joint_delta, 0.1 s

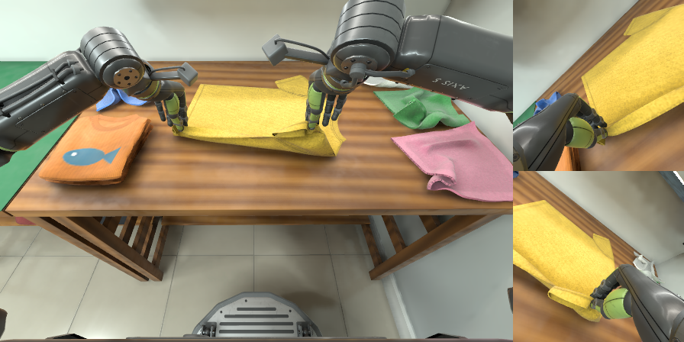R joints 99 38 -79 117 -112 97 -99, 466 -117 104, -3 0 -100, 99 -11 -3, 0, tips 15 40 125, 22 51 126, 6 51 126, -13 47 121, -28 49 109. L joints 80 47 -67 108 61 -85 50, 525 187 48, -4 0 -100, -99 10 4, 0, tips 16 -39 125, 22 -52 126, 4 -49 124, -12 -48 122, -27 -49 110. Torso joints 217. Base. Head 0 52. Camera 97 0 400, 62 0 -78, 0 -100 0

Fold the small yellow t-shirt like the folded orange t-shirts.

R503488505432522490449500t506542474i496475487m499487493r500500500l500500500 L512477498456521485476500t505457474i496526487m501509495r500500500l500500500 B500500500 E501500
